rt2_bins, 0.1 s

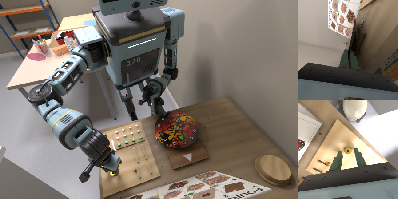R 542 -406 36, 0 1 -100, -77 -64 -1, 37. L 413 -47 34, 100 -8 0, 0 -1 -100, 6. Base. Camera 873 -361 685, -65 33 -69, 51 85 -8

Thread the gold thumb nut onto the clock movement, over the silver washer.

0 128 128 124 128 128 128 170 128 128 128 128 128 128 255 128 128 128
